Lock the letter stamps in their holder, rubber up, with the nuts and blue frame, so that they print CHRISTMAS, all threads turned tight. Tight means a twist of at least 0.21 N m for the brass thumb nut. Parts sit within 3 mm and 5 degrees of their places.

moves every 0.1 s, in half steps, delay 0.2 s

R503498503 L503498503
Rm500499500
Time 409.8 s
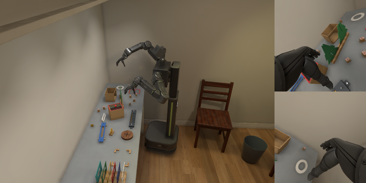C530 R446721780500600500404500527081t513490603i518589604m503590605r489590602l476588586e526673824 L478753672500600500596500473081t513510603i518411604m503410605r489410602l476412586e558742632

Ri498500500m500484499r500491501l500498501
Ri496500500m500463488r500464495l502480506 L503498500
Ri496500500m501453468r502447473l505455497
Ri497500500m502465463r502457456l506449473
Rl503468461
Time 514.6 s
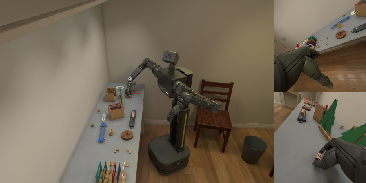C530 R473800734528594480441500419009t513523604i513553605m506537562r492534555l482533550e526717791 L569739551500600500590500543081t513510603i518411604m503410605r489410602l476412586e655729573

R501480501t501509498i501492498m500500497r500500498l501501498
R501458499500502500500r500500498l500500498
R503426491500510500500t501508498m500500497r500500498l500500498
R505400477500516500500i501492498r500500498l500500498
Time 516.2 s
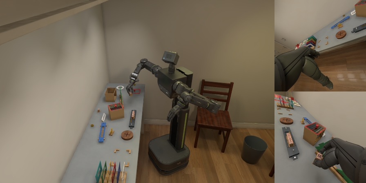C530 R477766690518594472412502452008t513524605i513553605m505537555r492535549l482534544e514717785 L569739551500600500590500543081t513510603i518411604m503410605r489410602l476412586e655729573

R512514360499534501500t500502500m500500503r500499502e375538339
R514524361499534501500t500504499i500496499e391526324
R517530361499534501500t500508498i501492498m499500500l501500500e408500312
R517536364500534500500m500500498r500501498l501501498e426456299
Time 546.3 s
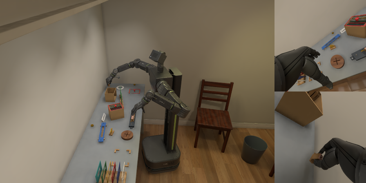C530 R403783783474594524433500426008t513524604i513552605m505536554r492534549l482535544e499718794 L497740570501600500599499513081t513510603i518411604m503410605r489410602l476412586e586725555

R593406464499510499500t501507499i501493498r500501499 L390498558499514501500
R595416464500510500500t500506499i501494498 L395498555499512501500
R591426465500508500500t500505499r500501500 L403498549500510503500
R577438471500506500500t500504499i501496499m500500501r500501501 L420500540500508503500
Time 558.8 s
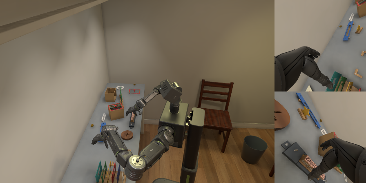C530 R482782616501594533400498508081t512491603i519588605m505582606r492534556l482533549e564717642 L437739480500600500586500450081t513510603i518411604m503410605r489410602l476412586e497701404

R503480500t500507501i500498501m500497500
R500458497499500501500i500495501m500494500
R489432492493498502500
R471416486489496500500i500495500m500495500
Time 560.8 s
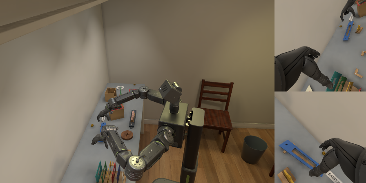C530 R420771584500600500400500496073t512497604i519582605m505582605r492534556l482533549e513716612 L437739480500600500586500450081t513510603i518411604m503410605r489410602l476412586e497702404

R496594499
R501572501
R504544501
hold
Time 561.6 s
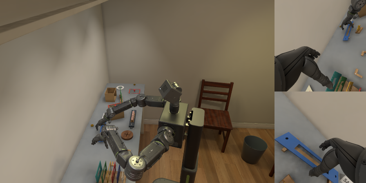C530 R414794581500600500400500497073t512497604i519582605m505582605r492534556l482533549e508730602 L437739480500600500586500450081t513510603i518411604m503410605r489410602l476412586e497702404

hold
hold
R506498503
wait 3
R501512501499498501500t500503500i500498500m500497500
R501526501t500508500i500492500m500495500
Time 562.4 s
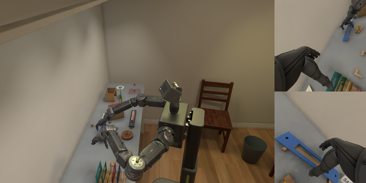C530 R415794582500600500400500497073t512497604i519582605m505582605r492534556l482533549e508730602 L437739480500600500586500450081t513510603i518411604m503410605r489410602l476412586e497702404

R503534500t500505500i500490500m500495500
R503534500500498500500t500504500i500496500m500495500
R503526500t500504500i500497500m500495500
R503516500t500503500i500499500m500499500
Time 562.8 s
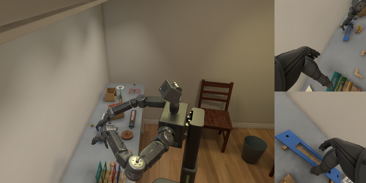C530 R414798582500600500400500496061t513503605i519575606m505577605r492534556l482533550e508732601 L437739480500600500586500450081t513510603i518411604m503410605r489410602l476412586e497702404

Rt500508500i500496500m500497500r500500499l501500499
Rt500501500i501500500m500499500r500499500l501500501
Rt500507500i500497500m500495500r500500499l501500500
Rt500498500i500501500m500499500r500500501l500500501
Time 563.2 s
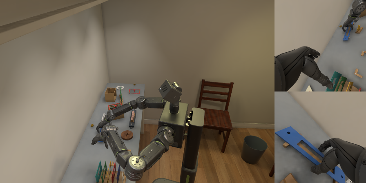C530 R414801582500600500400500495053t513507605i519572606m505574605r492534555l482533549e508735599 L437739480500600500586500450081t513510603i518411604m503410605r489410602l476412586e497702404

hold
Ri500501500
Rt500504500i500494500m500495500
R504500501i500490500m500495500
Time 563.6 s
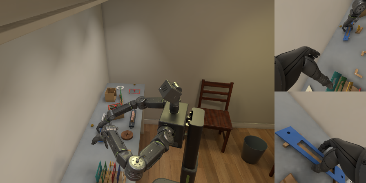C530 R414801582500600500400500495050t513509605i520571606m505571605r492534556l482533550e508735599 L437739480500600500586500450081t513510603i518411604m503410605r489410602l476412586e497702404

Ri500496500m500495500
Rt500504500i500498500m500495500
Rt500499500i500501500m500495500
Rt500503500i500496500m500499500r500500499
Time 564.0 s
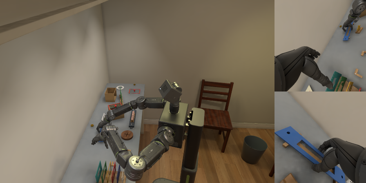C530 R414802582500600500400500495043t513511605i520565606m505567605r492534556l482533550e508735599 L437739480500600500586500450081t513510603i518411604m503410605r489410602l476412586e497702404

Rt501509499i500494499m500498499r500500497l500500498
Rt501511499
Rt501511499i500494499m500496499l501500498
Rr500500498l501500498
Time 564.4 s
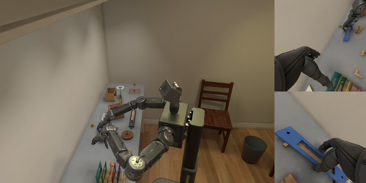C530 R414802582500600500400500495041t513511605i520564606m505565605r492534554l482533549e508735599 L437739480500600500586500450081t513510603i518411604m503410605r489410602l476412586e497702404

Ri499494499r500500498
Rr500500498l500500498
hold
Rr499500498l500500498
R503496500
R503480500r500500498l500500498
R503456500e500472511
R504424501e505452524
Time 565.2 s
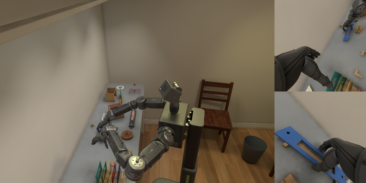C530 R414802582500600500400500495040t513512605i520564605m505565605r492534550l482533545e508735599 L437739480500600500586500450081t513510603i518411604m503410605r489410602l476412586e497702404

R506396503500502500500r500501499l500501499e503438528
R507376501e509432531
R511366505500504500500e509430531
R523366514e518428539
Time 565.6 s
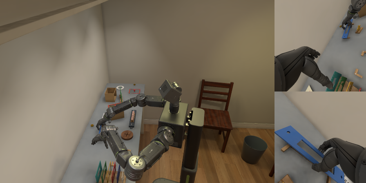C530 R414792582499600500400499495040t513512605i520564605m505565605r492534549l482533544e508728603 L437739480500600500586500450081t513510603i518411604m503410605r489410602l476412586e497702404

R539372526499504499500r499501499l500501500
R563390544499504499500
R585414559500504500500
R602444573500504500500
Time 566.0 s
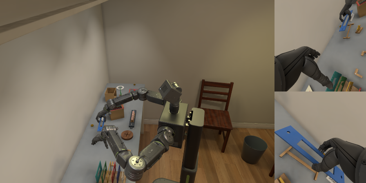C530 R417770584499600500400499497040t513512605i520564605m505565605r492535548l482534543e511716610 L437740480500600500586500450081t513510603i518411604m503410605r489410602l476412586e497702404

R611470578500504500500
R615486582499504499500e604488580
R616496581499504499500
R618498582
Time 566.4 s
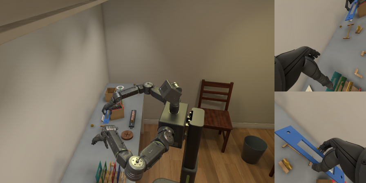C530 R429759593499600500400499500040t513512605i520564605m505565605r491535547l482535543e525710624 L437739480500600500586500450081t513510603i518411604m503410605r489410602l476412586e497702404

R618502582500504497500
R618500582500504497500
R616502581500504497500
R616506581
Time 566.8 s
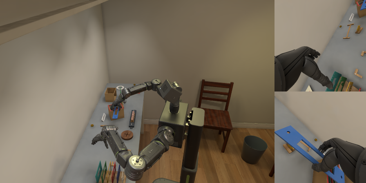C530 R450758608499600500400499502040t513512605i520564605m505565605r491535547l482535543e544710636 L437739480500600500586500450081t513510603i518411604m503410605r489410602l476412586e497701404

R614516581501504499500
R608538575500504500500
R596564567500504500500
R575592552500504497500
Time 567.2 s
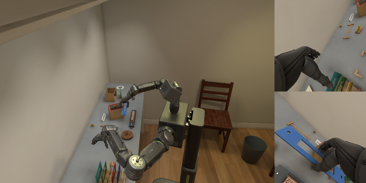C530 R466759620499600500400499504040t513512605i520564605m505565605r491535547l482535543e565712642 L437739480500600500586500450081t513510603i518411604m503410605r489410602l476412586e497701404

R553612537500504497500
R530618521
R517614508500504500500e487514502
R507592501e480512500
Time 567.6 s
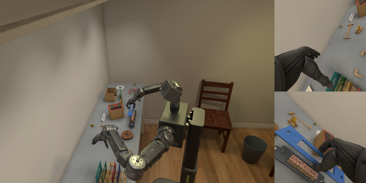C530 R482773631499600500400499507040t513512605i520564605m505565605r491535547l482535543e578717642 L437739480500600500586500450081t513510603i518411604m503410605r489410602l476412586e497701404

R504568498
R504540498
hold
hold
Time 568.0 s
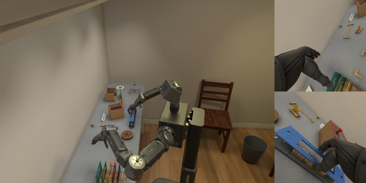C530 R483790633500600500400500508040t513512605i520564605m505565605r491535547l482535543e576719642 L437739480500600500586500450081t513510603i518411604m503410605r489410602l476412586e497701404

hold
hold
hold
hold
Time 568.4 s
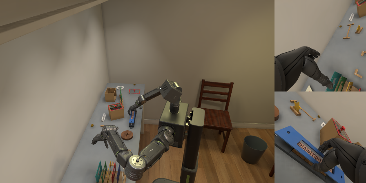C530 R484792633499600500400499508040t513512605i520564605m505565605r491535547l482535543e576720642 L437739480500600500586500450081t513510603i518411604m503410605r489410602l476412586e497702404

R501498499
R500498497
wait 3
R501500499503500497500
R501504499
R501508499503498497500
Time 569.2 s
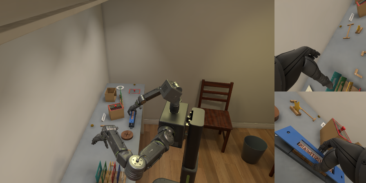C530 R483792632499600500400499508040t513512605i520564605m505565605r491535547l482535543e575720642 L437739480500600500586500450081t513510603i518411604m503410605r489410602l476412586e497702404

R501514499
R501518499
R501522499
R501522499
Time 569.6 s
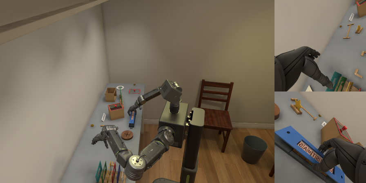C530 R483794632501600501400501508040t513512605i520564605m505565605r491535547l482535543e574720642 L437739480500600500586500450081t513510603i518411604m503410605r489410602l476412586e497702404

R503522497
R501518499
R501512499
hold
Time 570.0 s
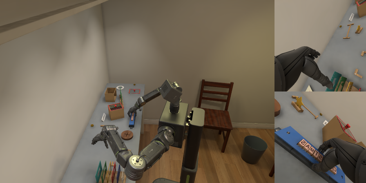C530 R483797632501600501400501508040t513512605i520564605m505565605r491535547l482535543e573721642 L437739480500600500586500450081t513510603i518411604m503410605r489410602l476412586e497702404

Rt500510498r500501499
hold
hold
R503502500t500507500i500496500m500497500
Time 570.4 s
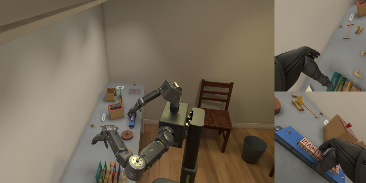C530 R483799632501600502400501508040t513512605i520564605m505565605r491536547l482535543e572722642 L437739480500600500586500450081t513510603i518411604m503410605r489410602l476412586e497702404

Rt500503500i500499500m500499500
Rt500499500i500501500m500501500
Rt500499500m500502500
Rt500498500i500502500m500502500
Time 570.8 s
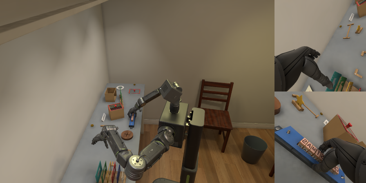C530 R483799632501600502400501508041t512511605i520564606m505565605r491536547l482535543e572722642 L437739480500600500586500450081t513510603i518411604m503410605r489410602l476412586e497702404

Rt500498500i500503500m500503501
Rt500496500i500506500m500507501r500499501l500500501
Rt500498500m500508501r500498503l500500502
Rr500498506l500498504
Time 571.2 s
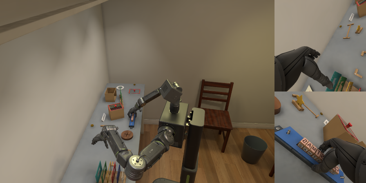C530 R483799632501600502400501508044t512509605i520567605m505565604r491536547l482535543e572722642 L437739480500600500586500450081t513510603i518411604m503410605r489410602l476412586e497702404

Rm500501500r500500504l500499502
Rr500500503l501499504
Rr500500502l501499503
R501494499
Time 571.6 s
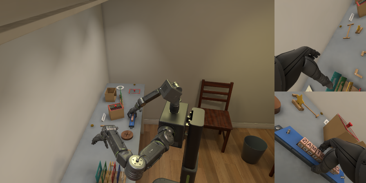C530 R483800632501600501400501508053t512507604i520571605m505573605r491534552l481534546e572722642 L437739480500600500586500450081t513510603i518411604m503410605r489410602l476412586e497702404

R501482499r500500502
R503464497l500500501
R515442490
R528426480
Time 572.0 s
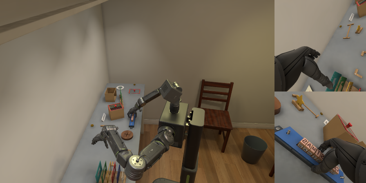C530 R483799632501600501400501508052t512507604i520571605m505572605r491534554l482533549e572722642 L437739480500600500586500450081t513510603i518411604m503410605r489410602l476412586e497702404

R547428465
R560444455
R558464456
R547478465
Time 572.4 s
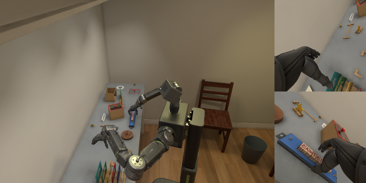C530 R487788630501600502400501508052t512507604i520571605m505572605r491534555l482533550e579719642 L437739480500600500586500450081t513510603i518411604m503410605r489410602l476412586e497702404

R529490478
hold
hold
hold
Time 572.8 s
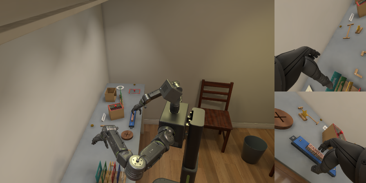C530 R495784624501600502400501508052t512507604i520571605m505572605r491534555l482533550e587718641 L437739480500600500586500450081t513510603i518411604m503410605r489410602l476412586e497701404

hold
B500499501
B500496508
B501489521
B501480536
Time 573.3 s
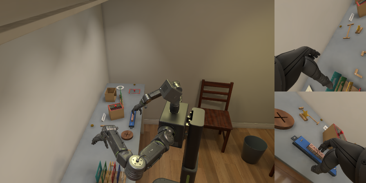C530 R495784623501600501400501508052t512507604i520571605m505572605r491534555l482533550e588718641 L437739480500600500586500450081t513510603i518411604m503410605r489410602l476412586e497701404

B502473549
B503468560
B504464567
B503462571
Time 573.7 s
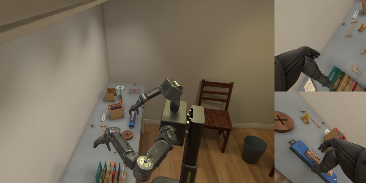C530 R488783622501600502400501500052t512507604i520571605m505572605r491534555l482533550e576718650 L441740474500600500590500457081t513510603i518411604m503410605r489410602l476412586e510701404

B503462571
B504464568
B504467561
B502472551
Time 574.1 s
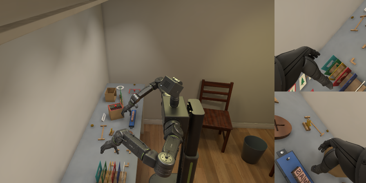C530 R470784618501600502402501479052t512507604i520571605m505572605r491534555l482533550e550718663 L454739464500600500597500476081t513510603i518411604m503410605r489410602l476412586e537701409

B501479539
B501487525
B500495510
hold
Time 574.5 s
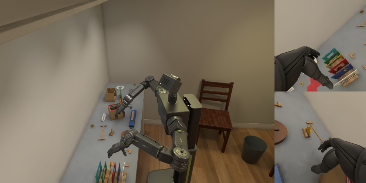C530 R454784612501600502408501461052t512507604i520571605m505572605r491534555l482533550e528718669 L467739458500600500600500494081t513510603i518411604m503410605r489410602l476412586e556702417

hold
hold
hold
hold
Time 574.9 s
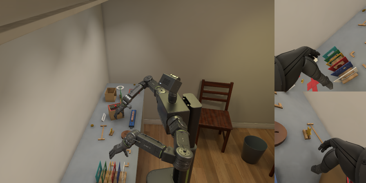C530 R453784610500600502408501460052t512507604i520571605m505572605r491534555l482533550e526718670 L469739456500600500600500496081t513510603i518411604m503410605r489410602l476412586e558702418

R494490500
R484482499
R453482497500506500500
R424488496500512500500
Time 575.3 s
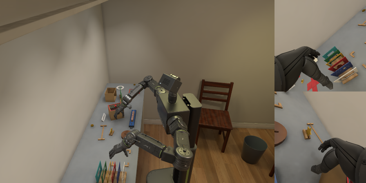C530 R453783611500600502408501460052t512507604i520571605m505572605r491534555l482533550e526718670 L469739457500600500600500496081t513510603i518411604m503410605r489410602l476412586e558701418

R397494495500518500500
R382498496499524501500
R375498494499526501500
R374498493499528501500e405500440
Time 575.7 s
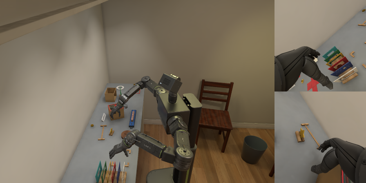C530 R442781610501600502407502465052t512507604i520571605m505572605r491534555l482533550e518718667 L469739456500600500600500496081t513510603i518411604m503410605r489410602l476412586e558701418

R373498494500528503500e405498431
R373498494500528503500
R373500494500528503500
R373504494500528503500
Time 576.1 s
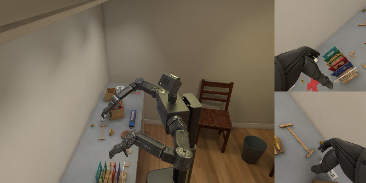C530 R421782609502600501402502479052t512507604i520571605m505572605r491534555l482533550e502719657 L469739456500600500600500496081t513510603i518411604m503410605r489410602l476412586e558702418

R375518494500528503500
R382532496500526503500
R408552495500524503500
R436564497500522503500
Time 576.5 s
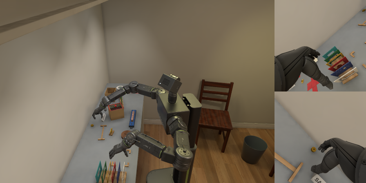C530 R400782608502600500400502495052t512507604i520571605m505572605r491534555l482533550e488721642 L469739456500600500600500496081t513510603i518411604m503410605r489410602l476412586e558702418

R465564499502516504500
R484554502502510504500
R497536503
hold
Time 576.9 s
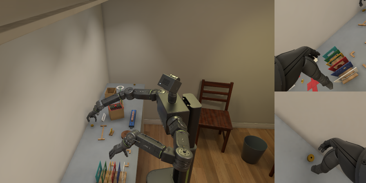C530 R387792607501600499400501507052t512507604i520571605m505572605r491534555l482533550e480728626 L469739456500600500600500496081t513510603i518411604m503410605r489410602l476412586e558702418

hold
R503500500
hold
hold
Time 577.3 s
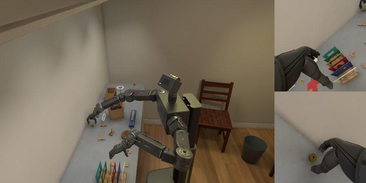C530 R386796607500600500400500509052t512507604i520571605m505572605r491534555l482533550e479731623 L469739456500600500600500496081t513510603i518411604m503410605r489410602l476412586e558702418

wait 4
R503500497
R501500496500498500500
hold
hold
hold
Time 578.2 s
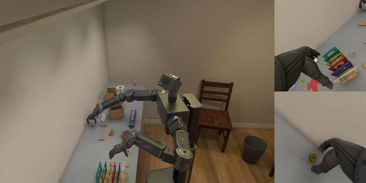C530 R386797607500600500400500509052t512507604i520571605m505572605r491534555l482533550e479731623 L469739456500600500600500496081t513510603i518411604m503410605r489410602l476412586e558702418

hold
R501510499500498500500t500506500i500495500m500494500
R498522496t500511500i500489500m500489500
R498532496t500512500i500488500m500488500
R501532499t500511500i500488500m500488500
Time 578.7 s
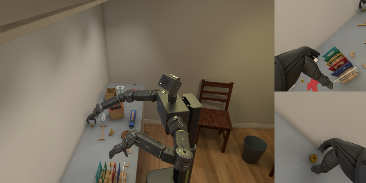C530 R385797606500600500400500508050t512508605i520570605m505571605r491534555l482533550e479731622 L469739456500600500600500496081t513510603i518411604m503410605r489410602l476412586e558702418

R503524500t500508500i500494500m500495500
R504514501t500503500i500496500m500495500
Rt501504499i499497499m500497499
Rt501513496i499493498m500493497r500500498l501500498
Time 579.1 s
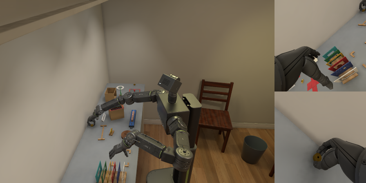C530 R385802606500600500400500507025t512520605i520557606m505558605r491534555l482533550e479735618 L469739456500600500600500496081t513510603i518411604m503410605r489410602l476412586e558702418

Rt502520493i499491497m499491496
R503500500t501518494r500500498
Rt501518494i499490497m499490496r500500498l501500498
Rr500500498
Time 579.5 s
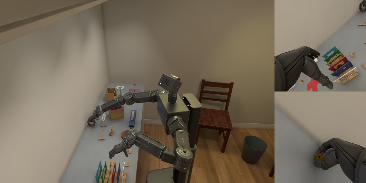C530 R385803606500600500400500507020t513523604i520555605m505556605r491534554l482533549e478735617 L469739456500600500600500496081t513510603i518411604m503410605r489410602l476412586e558702418

Rt501517495m500490497r500500498l500500498
R504490501t501516495i498492498m500491497r500500498l500500498
R504470501r500500498
R504442501t501514496i499493498m500492497r500500498l500501498e499460527
